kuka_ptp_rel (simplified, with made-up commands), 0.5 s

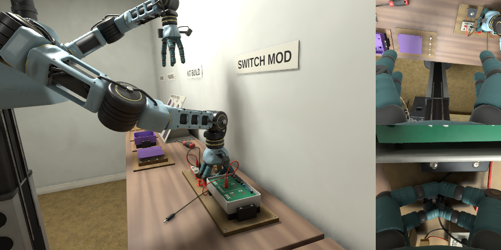R joints 48 24 -55 52 51 -77 -154, 560 -249 5, 0 0 -100, -99 11 0, 0, tips 19 -4 110, 19 6 110, -19 5 110, -19 -5 110. L joints 119 2 -102 55 -60 98 -38, 519 -5 436, 0 0 -100, 0 -100 0, 112, tips 19 66 131, 19 -66 131, -19 -66 131, -19 66 131. Torso joints 826. Base. Camera 235 -852 361, 35 91 -21, 92 -37 -7

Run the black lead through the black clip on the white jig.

R: PTP_REL {A1 0.74, A2 -1.06, A3 -0.07, A4 -2.30, A5 0.16, A6 0.00, A7 -1.00}
R: GRIP(62.1)
R: SET_thumb({thumb_x 0.0, thumb_y -44.1, thumb_z 11.2})
R: SET_index({index_x 0.0, index_y 47.2, index_z 15.6})
R: SET_middle({middle_x 0.0, middle_y 47.4, middle_z 15.5})
R: SET_ring({ring_x 0.0, ring_y -47.3, ring_z 14.9})
L: PTP_REL {A1 -0.42, A2 -0.81, A3 -0.15, A4 -1.68, A5 -0.10, A6 0.29, A7 -0.81}
